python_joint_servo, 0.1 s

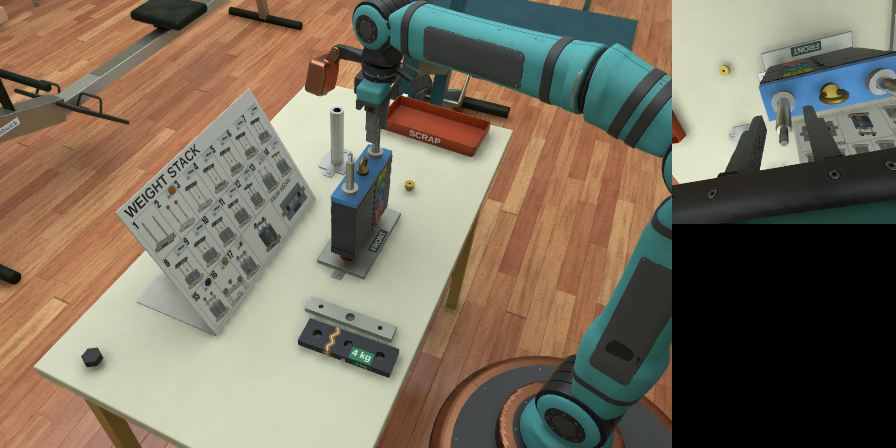R joints -26 -4 100 0 84 -19, 559 240 253, 0 1 -100, -70 72 0, 41. Base. Camera -282 629 914, 67 -24 -71, -34 -94 0
arm.servo_j([-0.447, -0.078, 1.745, 0.003, 1.466, -0.327])
arm.gripper.move(0.041)
base.move(0.000, 0.000, 0.000)

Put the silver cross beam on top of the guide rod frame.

arm.servo_j([-0.447, -0.104, 1.691, -0.001, 1.544, -0.283])
